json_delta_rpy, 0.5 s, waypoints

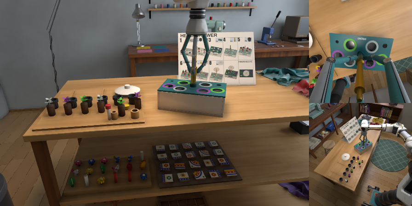R 548 -557 159, 0 0 -100, -76 -65 0, 20, tips 0 -17 199, 13 8 199, -15 7 199. Base. Camera -301 -303 408, 91 -9 -41, -11 -99 -2

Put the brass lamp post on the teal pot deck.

{"arm": {"position": {"x": 0.8, "y": -0.3, "z": 0.3}, "rotation": {"roll": 0.0, "pitch": 0.1, "yaw": -12.0}, "grip": 0.13, "thumb": {"thumb_x": 0.0, "thumb_y": -1.9, "thumb_z": 0.0}, "index": {"index_x": 2.1, "index_y": 1.5, "index_z": 0.1}, "middle": {"middle_x": -2.0, "middle_y": 1.4, "middle_z": 0.1}}, "base": {"forward": 0.0, "left": -0.1, "turn_left": 0.0}}
